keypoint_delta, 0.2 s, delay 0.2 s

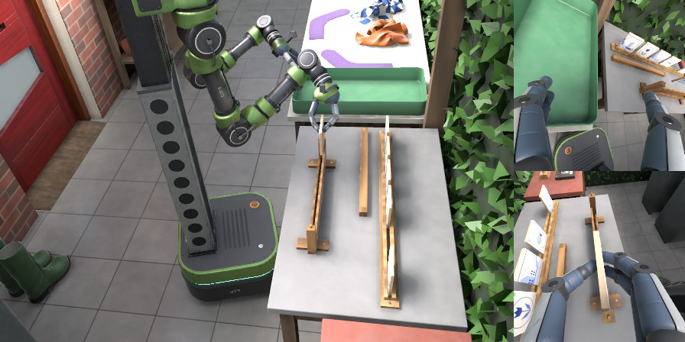R 108 1005 1287, -21 63 -75, -97 -4 23, 2, tips 0 -10 144, 12 10 146, -12 10 146. L 70 1029 1718, 65 62 -44, -23 -38 -89, 126, tips 0 75 145, 12 -74 147, -12 -74 147. Base. Camera 1220, -7 67 74, 99 11 0

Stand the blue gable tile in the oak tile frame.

R498503512492501501501501500t500519490i500483492m500484492 L500500500500500500500500500 B500500500
